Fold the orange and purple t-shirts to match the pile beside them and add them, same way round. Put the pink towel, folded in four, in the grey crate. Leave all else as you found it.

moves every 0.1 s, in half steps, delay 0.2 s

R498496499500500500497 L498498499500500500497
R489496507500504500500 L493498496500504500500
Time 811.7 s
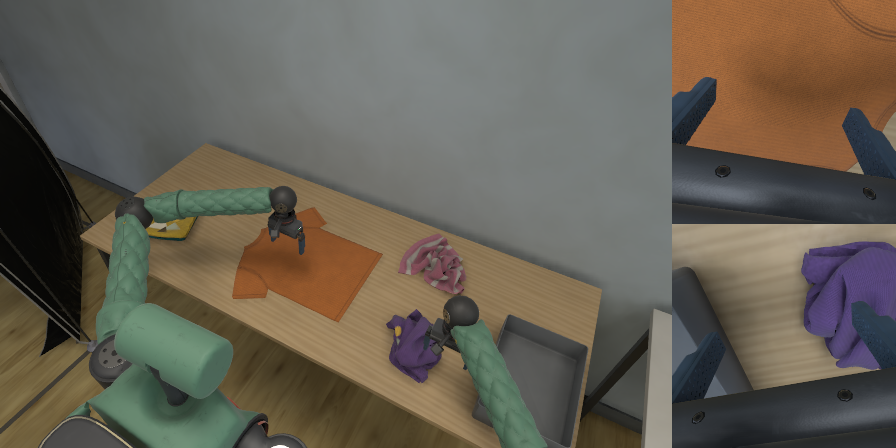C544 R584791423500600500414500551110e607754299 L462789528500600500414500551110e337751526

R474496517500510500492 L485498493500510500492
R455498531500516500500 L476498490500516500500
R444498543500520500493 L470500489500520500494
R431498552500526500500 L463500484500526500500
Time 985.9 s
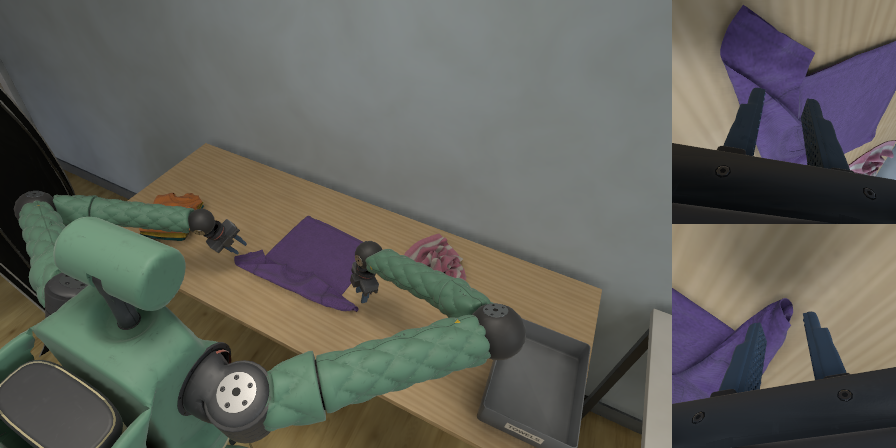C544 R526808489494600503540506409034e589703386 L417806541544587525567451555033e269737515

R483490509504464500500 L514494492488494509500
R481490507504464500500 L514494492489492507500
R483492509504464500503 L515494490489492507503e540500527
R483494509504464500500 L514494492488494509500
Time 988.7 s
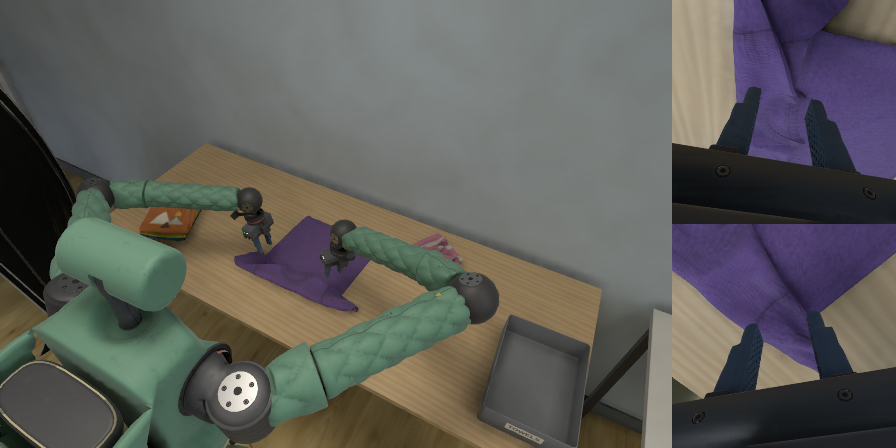C544 R503803509485598508589510544040e581704409 L440802538516598492556498583040e305740536

R492504502498490496500 L501506494499486506500
R487512506494486494500 L503512490497480510500
R483518509492484493497 L503518490494476513497
R479524511491482492500 L504524489495472516500
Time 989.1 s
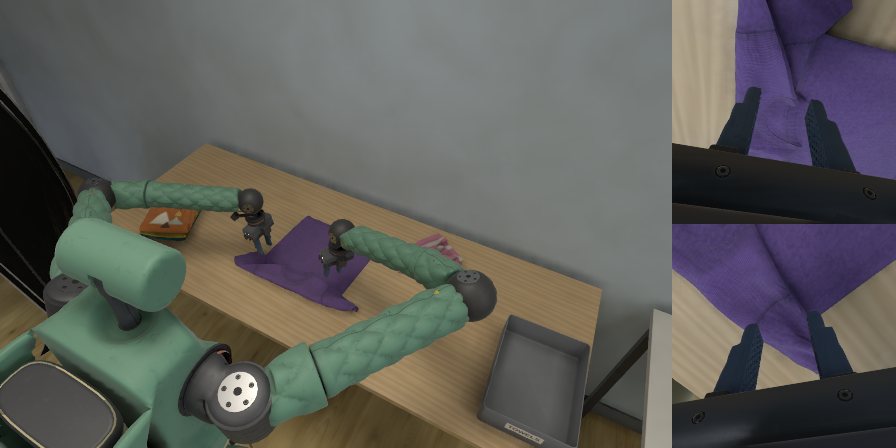C544 R501803510486599506587509548040e580704410 L440803537513599492550500586040e306740536

R478528510491480492500e464508563 L504530489497468517500
R478536510492480493500e465516561 L506536487498466515500e541518509
R480542509494480494500 L504542489499466513500
R484548507496482495500 L506546490498472511500
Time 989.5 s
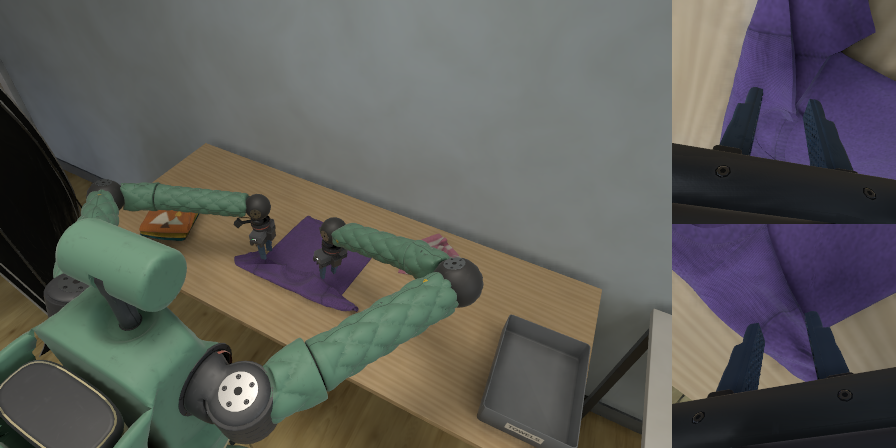C544 R497810512491600498581508558037e575704420 L441810536504599491530508595037e312743537

R486552503497486498500 L505552491499476506500
R491546504500490500500 L503546495501482503500
R495538501502494501500 L502538497501488503500
R498528499 L502528497502494501500
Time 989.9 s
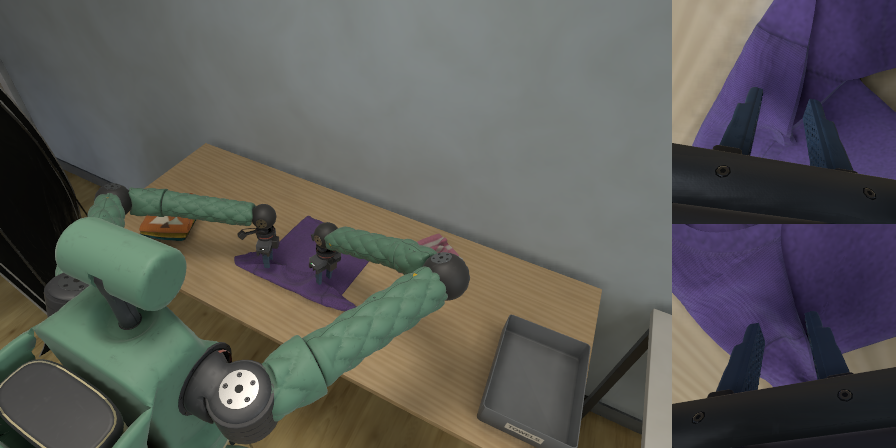C544 R494820514494600494573509567037e570709429 L442821534500599490510510599037e317747538

R499522497500498500500 L502520497500496500500
R501510498 L502508497500498500497
R501502498
hold
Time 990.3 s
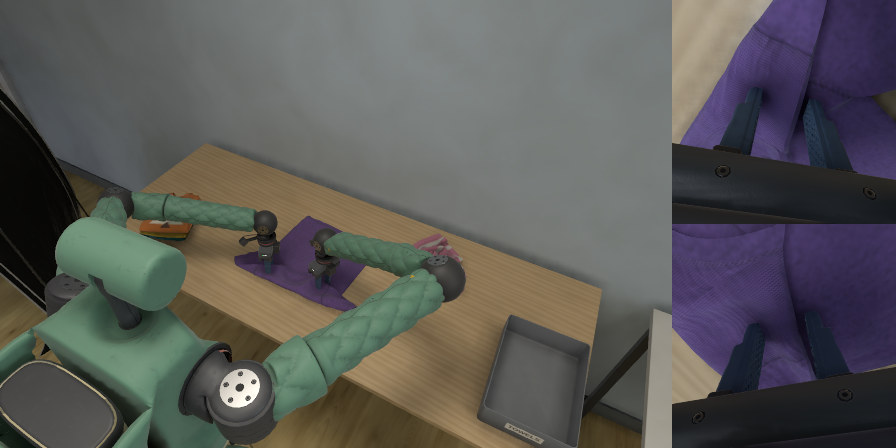C544 R493827515494600494572509569037e569714431 L442826534499599490505510599037e318751537

hold
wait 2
R499498497500500500493 L499498497500500500496
R499498495500500500490 L500498496500500500490
R497498493500500500490 L500498493
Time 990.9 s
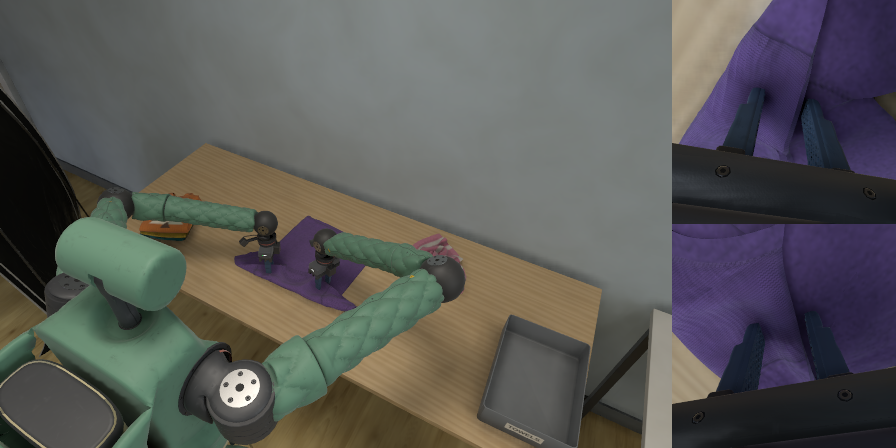C544 R493827515494600494572508569037e569714431 L442827534499599490505510599034e318751537

R497496493500500500490 L501496491500500500494
R497496493500500500490 L500498493
R497498493502500501490 L500498493500500500493
R496498495502500501490 L500498493
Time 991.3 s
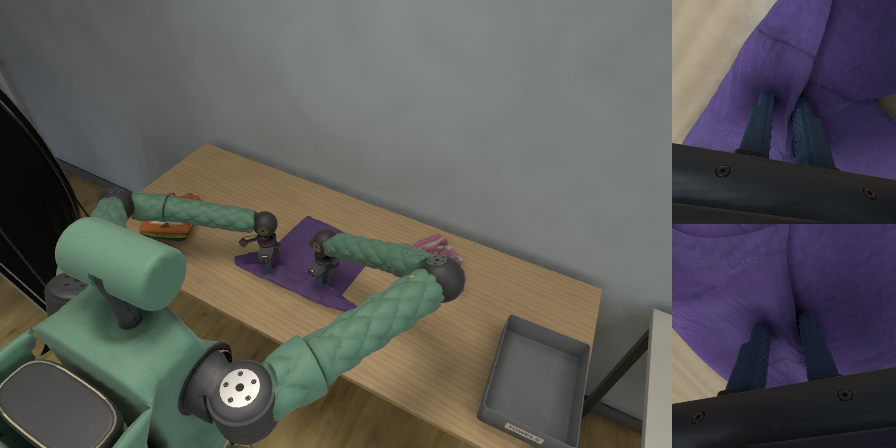C544 R493827514494600494572509569027e569714431 L442827533499599490505510599018e318751537

R498498496500500500492 L501498494500500500497
R499498495e493504512 L501498494
R497498493500500500495 L500498493502500501495
R497498493 L500498493
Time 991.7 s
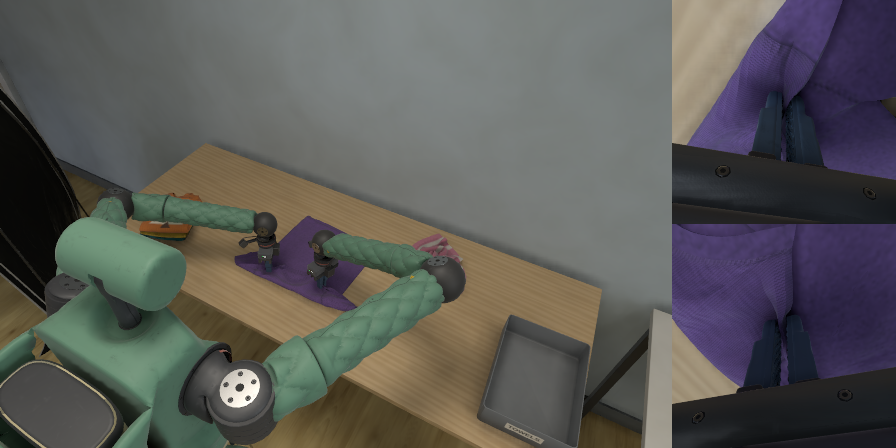C544 R492827514494600494572509569008e569715431 L442827532499599490505510599006e318751537

R497500493 L500500493
hold
hold
hold
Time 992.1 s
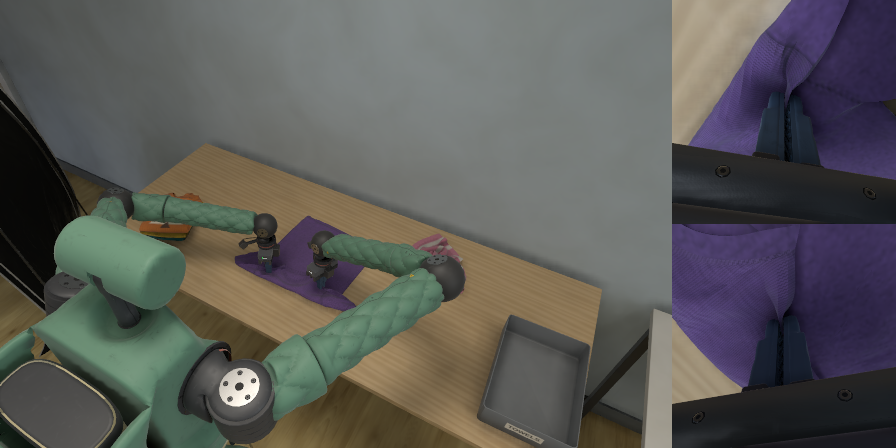C544 R491827513494600494572509569003e569714431 L442827531499600490505510599003e318751537

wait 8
R499488497 L500490496
R499478495 L499480495
R498468492 L497470493
R496460488503498499500 L496464491501502498500
R495456485508494495500 L497462486508508495500
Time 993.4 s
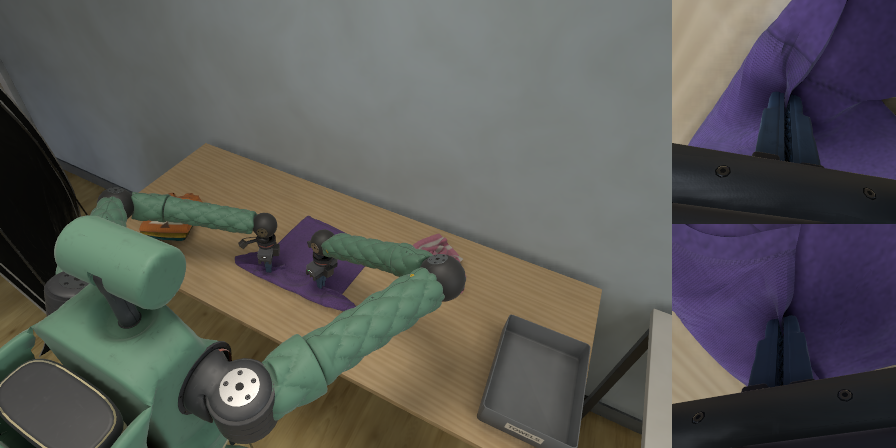C544 R491825513494600494572509569003e569713431 L442826531499600490505510599003e318750537

R493460481514488492500 L495466485514514492500
R491464483517486491500 L495472485518518490500
R492474486515486490500 L496480488515518490500
R495482490512488491500 L496486491513516494500
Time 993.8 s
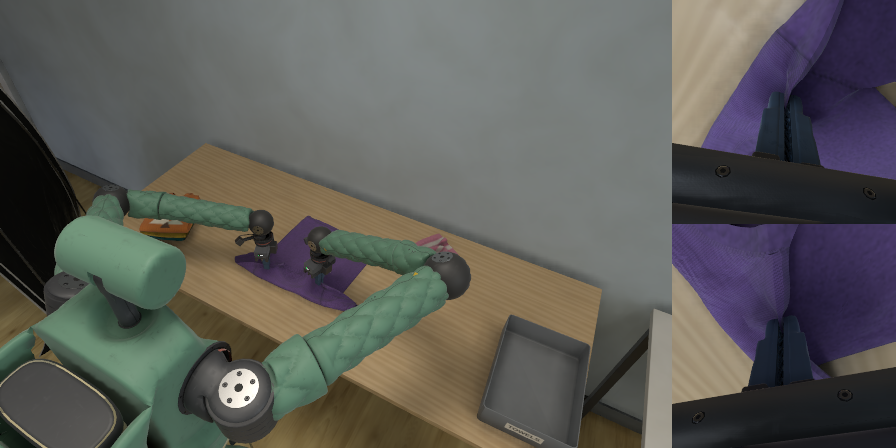C544 R490817510497600499568502573003e571707428 L441819529502600495511504599003e315747537

R496488491510492495500 L497492493510510495500
R500494493505496499500e499496502 L499496495507506497500
R500496496
L502496497
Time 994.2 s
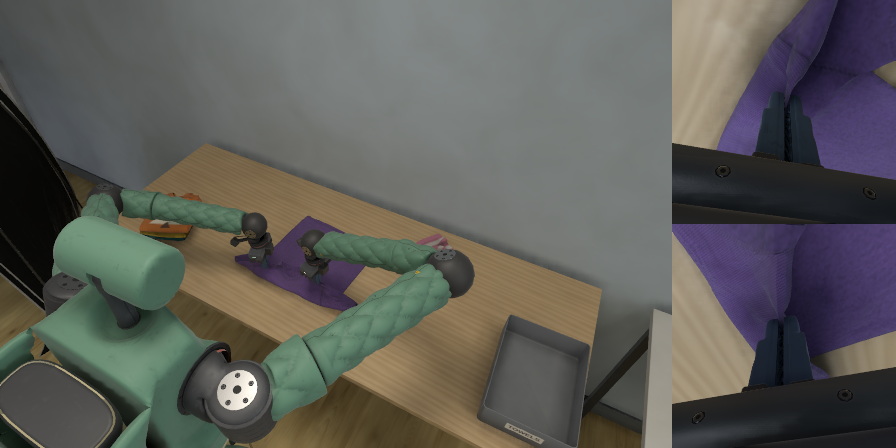C544 R488813508502600509562492578003e571704426 L440816528507600504521494597003e311746536

hold
L501496498
hold
hold
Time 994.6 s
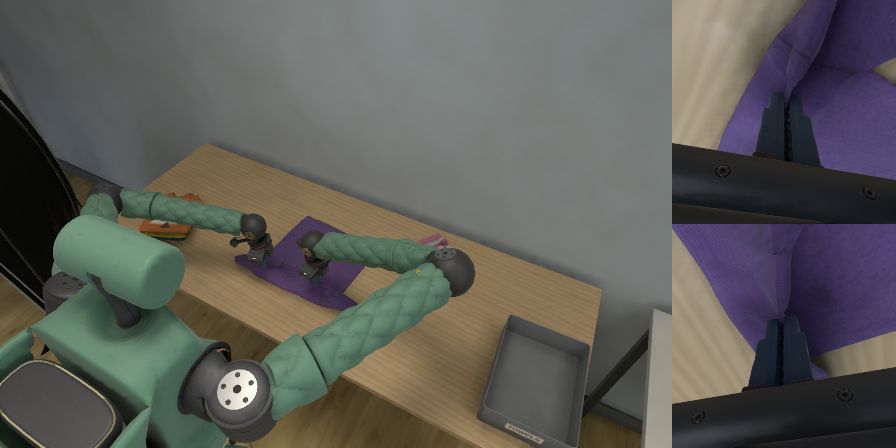C544 R488813508502600509562491578003e571703426 L440816527508600505522493597003e311746536

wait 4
Re490488513
Re480470521
Re476458525
Re477466523
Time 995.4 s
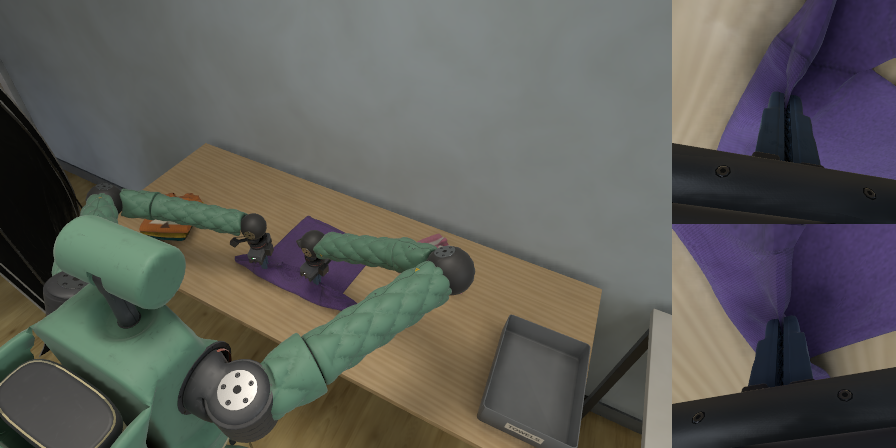C544 R489813508502600509562491578003e571701427 L440816527508600505522493597003e311746536

R500492493503498499500 L499492495503504499500
R497488486505496499500 L498488487507508497500
R495484478509494496500 L497482482510512495500
R492482472512492496500 L496482476515514495500
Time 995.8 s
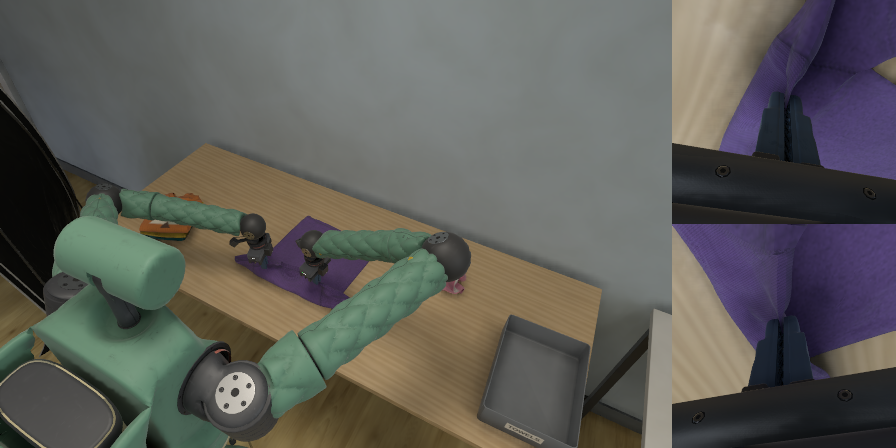C544 R488813507503599510561490579003e567693429 L440816527508599506524492597003e311746536

R489484468514490497500 L493482473518518494500e494492499
R488486465516490496500 L494484471518520494500e494494499
R486492461519490495500 L493488470518520494500e492496498
R485496458519488495500 L490494466519520495500
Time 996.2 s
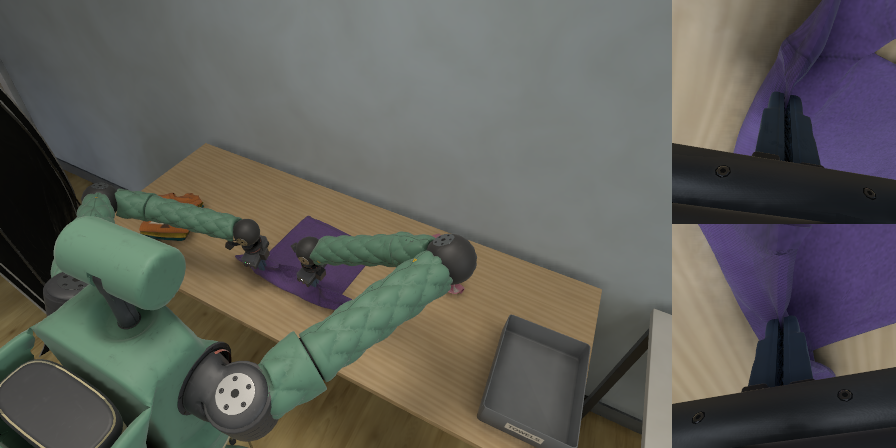C544 R486810502504598519556482581003e569690426 L439812522514598515534481592003e308745535

R485500456520488494500e514516485 L488496465520520494500
R484506453520490494500e517526484 L488502465519520495500
R482512452522490495500e519552481 L488508462519520495500
R484516453522488495500e522566476 L488512462521518496500
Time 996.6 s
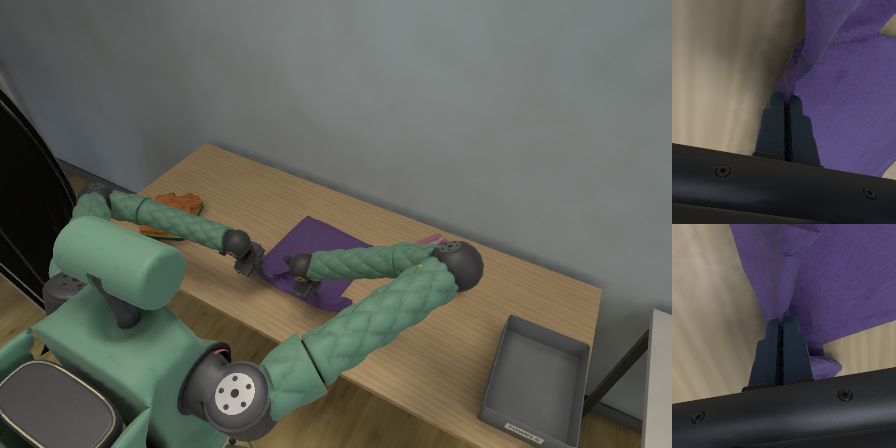C544 R483809494506594534548468581003e573691421 L436812516521594526546467583003e305744534

R483520455523488493500e517562484 L488516462521516496500
R483522455521490492500 L488518462520516498500
R483528459520490491500 L487522464518514497500
R483534462519490493500 L487528467518510497500
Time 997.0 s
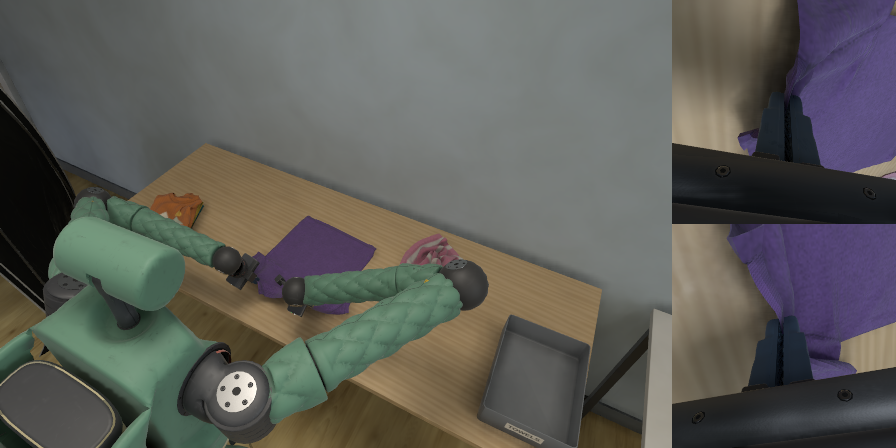C544 R479813484507587549540453579003e577702417 L434815509527589536555454570003e303747533

R484534469515492495500e501554503 L489528472515508498500
R488530474510494495500e499550502 L491526476513506498500e501516498
R483520485507494497500e510580476 L495516485e502514497
R482512491505496499500e521620438 L497510489504502500500e504514498
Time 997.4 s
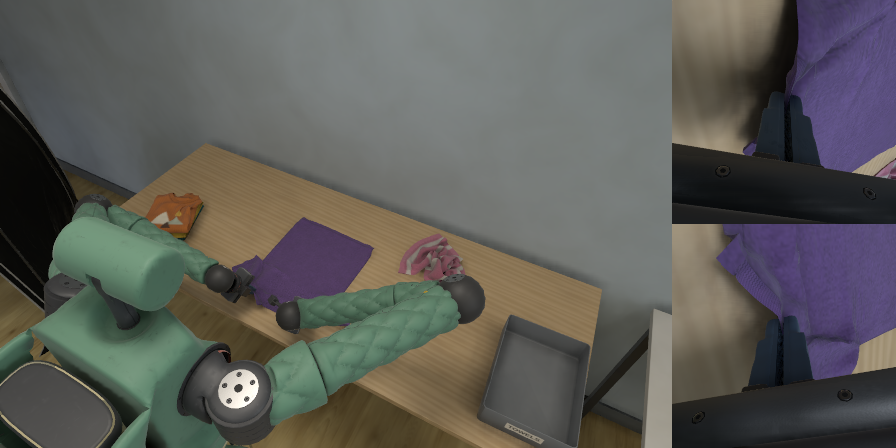C544 R476820477508580559532442575003e578715416 L431821502532584544559446560003e302753531

R495508492e525636412 L500506493503502499500e502508497
R510506492504500498500e521622403 L500504493
R513504494e513574433
R507500497501500498500e505528473
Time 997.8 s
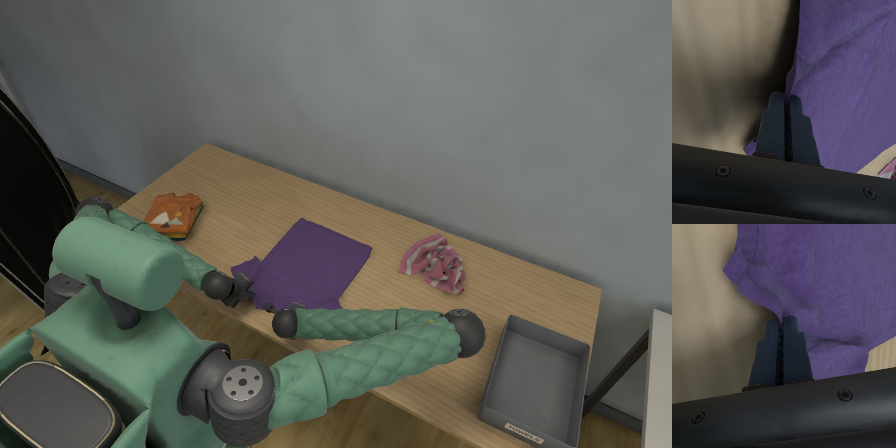C544 R474823476508579561530440574003e581736406 L431823501533582546559443558003e302755530

R500498500
hold
hold
hold
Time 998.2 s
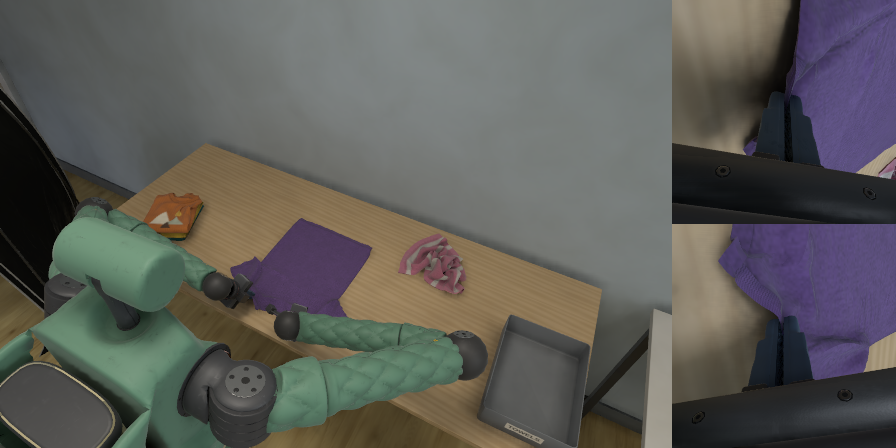C544 R475824475509578561529439574003e582746397 L430824500534582546559443558003e302755530

hold
R499498497500500500510 L499498497502500501510
hold
hold
hold
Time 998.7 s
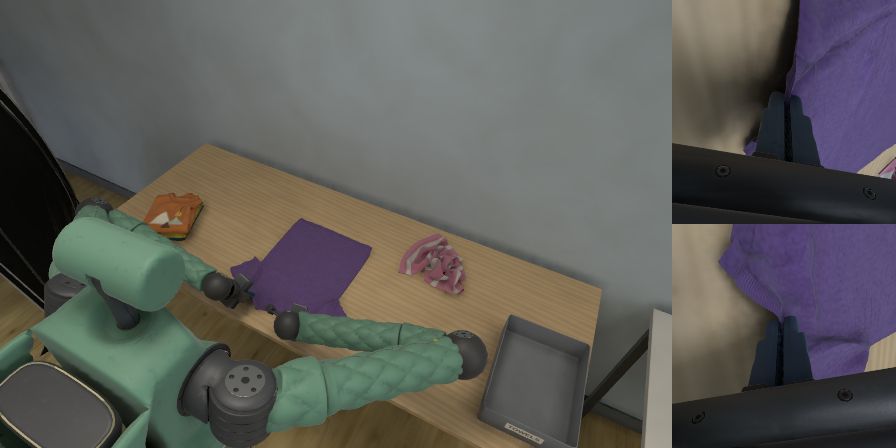C544 R475824475509579561529439574003e582746397 L430824500533582547559443557006e302755530

R499496497500500500511 L501498498501500498511
hold
L499498497500500500500
hold
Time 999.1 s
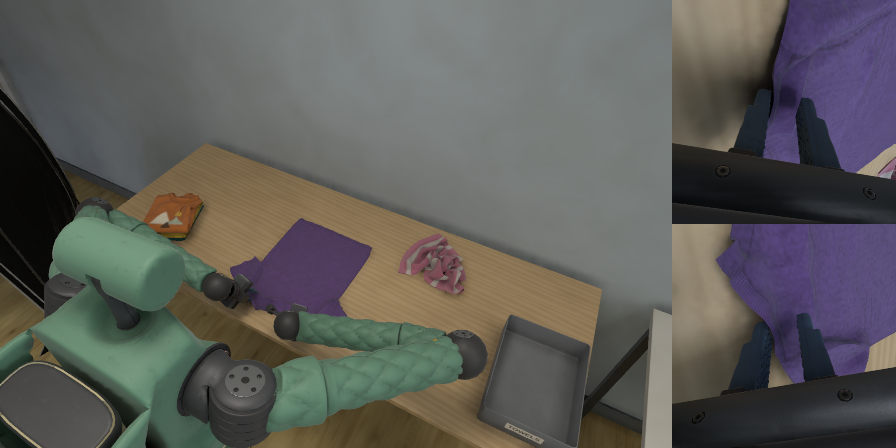C544 R475824475509579561529439574024e582746398 L431824501534582547559443557024e302756530

hold
R500494493 L499490495
R498486487502500501500 L495482490
R496474479 L489474484
R498466473501500498504 L486464480500500500503
R507460481493496496500e508462498 L502454497498506508500
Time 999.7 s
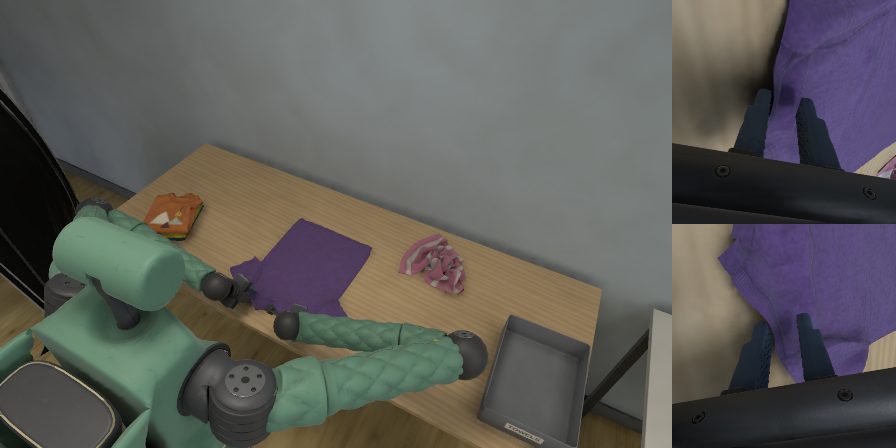C544 R475823474508578561529439574024e583746397 L430822500534582547559443557024e302755530

R518460497484488495506e511434502 L525448520491516518506
R528460508478484494500e515414502 L542446539487524525500
R533464508476482493500 L551448543486526527500
R532470505477478491500 L558460547490526524500
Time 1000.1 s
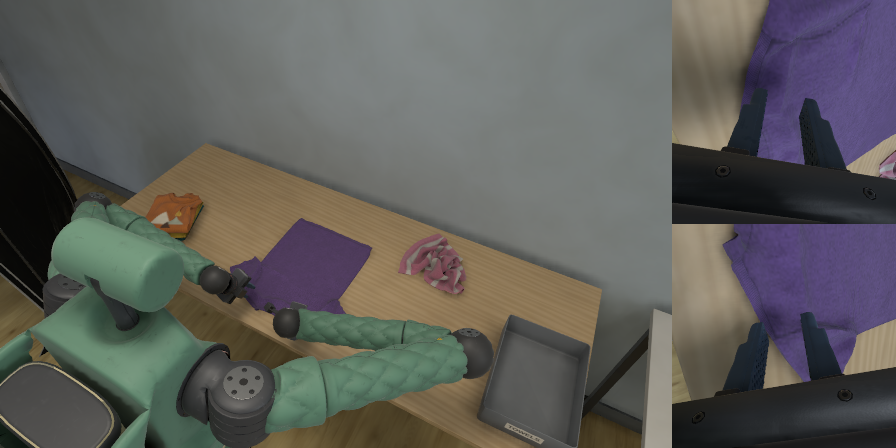C544 R476815471508581558525442578030e585738395 L431814500531585543565448555030e303749532

R531480503477476491500 L564476548491528523500
R531490503479476492500 L574486552492530521500e578462529
R532496501479476492500 L582494550493530519500
R532498501482476491500 L587496550494528517500
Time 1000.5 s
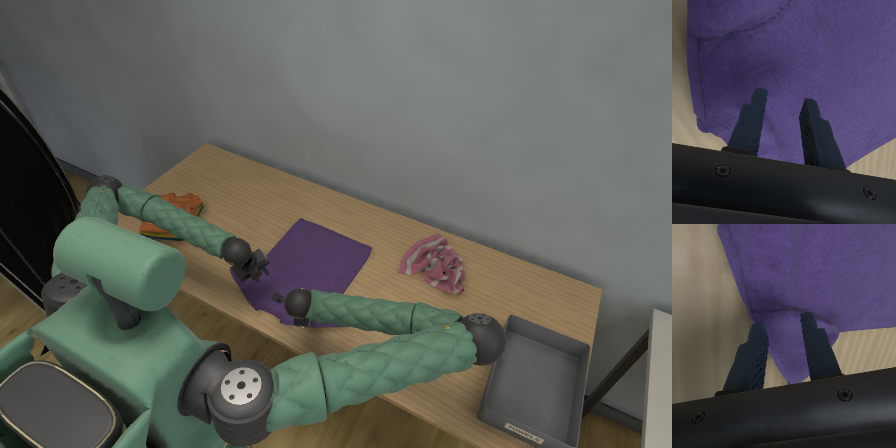C544 R483810473505589545509455589030e587722395 L443806510522593530583466544030e315738539

R531498500484476492500 L590498548492528516500
R529498499484476495500e498460499 L590496545494526513500
R527496498484476495500e501460498 L591498543494526513500
R527496498485476493500 L591498543496526511500
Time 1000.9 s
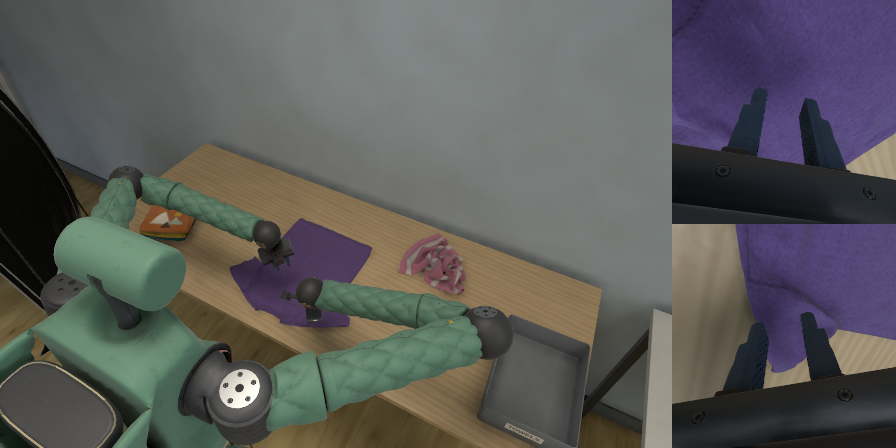C544 R490810473504594533491467594030e588714393 L461806521514597521594480527030e333732544

R524496498487476494500 L593496543495526509500
R524498498489476496500 L592500541495524509500
R526498499488474497500 L592500544495524509500
R526498499488474497500 L592500544495526509500e608500491
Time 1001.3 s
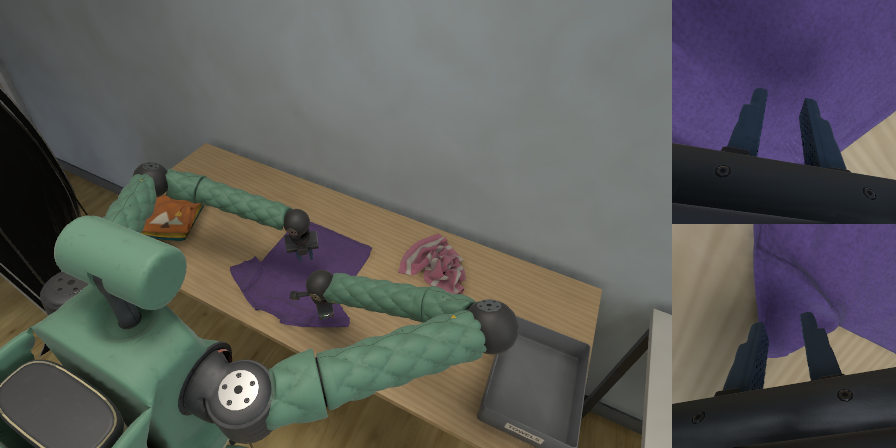C544 R496810473502597524473478594030e588706392 L480806530509598515599489509030e353730545

R523498500488474497500 L592498544496526507500
R523496500489472496500e494480510 L593498547496526507500
R523496500489472496500 L589500547494526506500
R524498503488470497500 L589502549495528504500
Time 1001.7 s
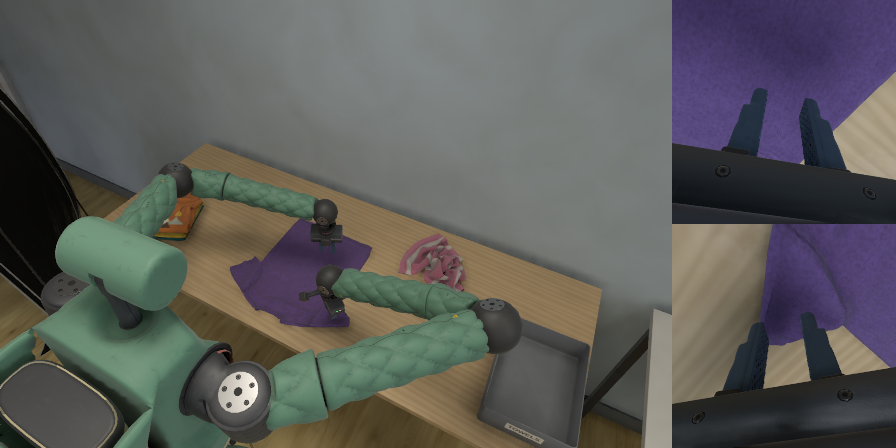C544 R502810473500599515456486589030e588703390 L501807540505599509600496491030e374729544

R524504503488468497500 L586508552495530504500
R523512505488468497500 L583522552495530504500e615526457
R521524504489468498500 L577536551495528504500e617532449
R517532503493472500500e497528517 L560548541497524501500e602538452
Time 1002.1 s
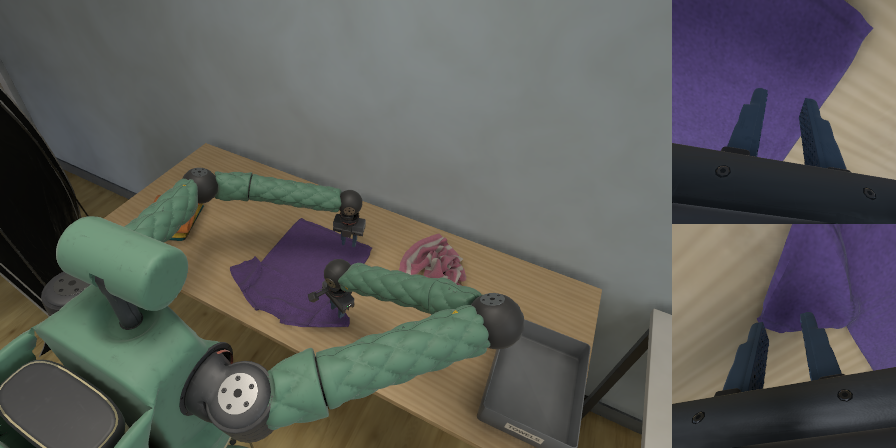C544 R507810474500600507437495578030e587699391 L520808550501600504596500472030e394731539

R511540502496478500500e502554508 L542554528500520500500
R506540501498486499500e503554507 L523552516501514498500
R502536501500492500500e498542511 L509542505
R500524500501496498500 L499526502503502499500
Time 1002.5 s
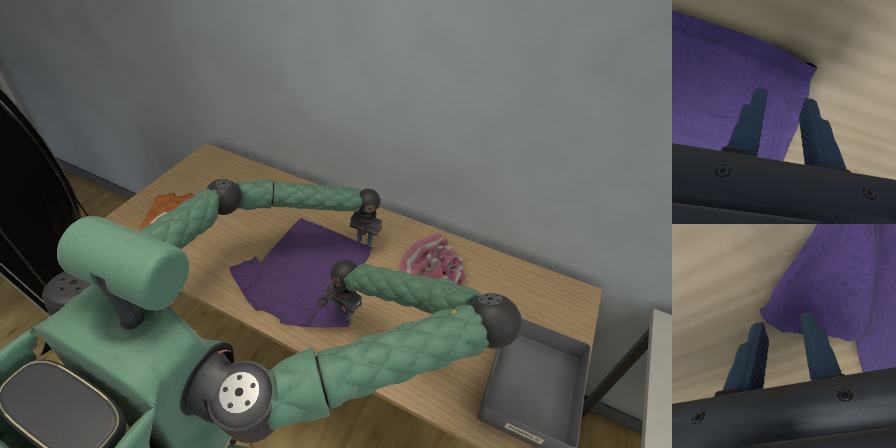C544 R512817475499600501423499564030e587703392 L534818559499600500589501455030e412736531

hold
L498496499
R497496498500500500500
hold
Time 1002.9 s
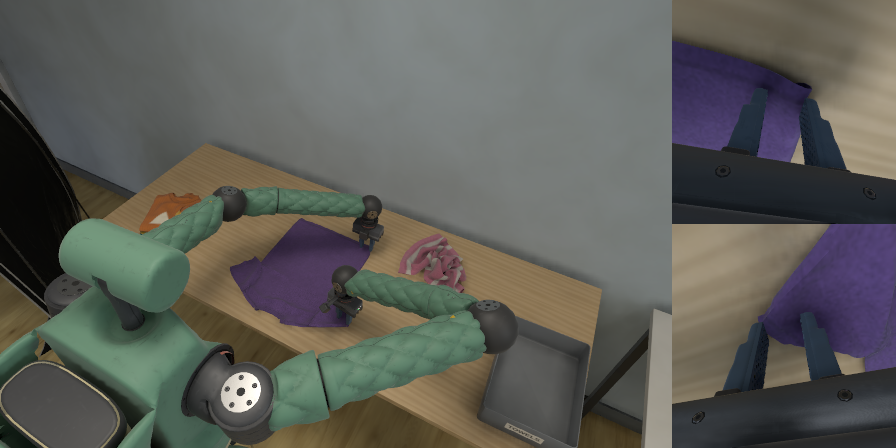C544 R512823475500600501420499560030e587708393 L535824560500600501588501452030e414740529

hold
R497498501
R495498501 L495496501
hold
